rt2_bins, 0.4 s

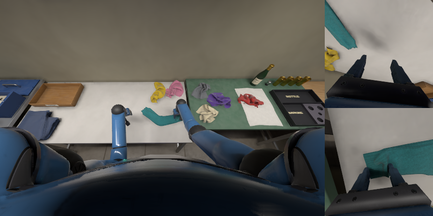R 542 -144 21, 0 0 -100, -25 97 0, 53. L 485 294 162, 32 12 -94, -34 94 0, 70. Base. Head 0 60. Camera 97 0 950, 50 0 -87, 0 -100 0

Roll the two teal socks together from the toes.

0 128 129 126 129 128 128 110 128 129 128 128 128 128 65 128 128 128 128 128
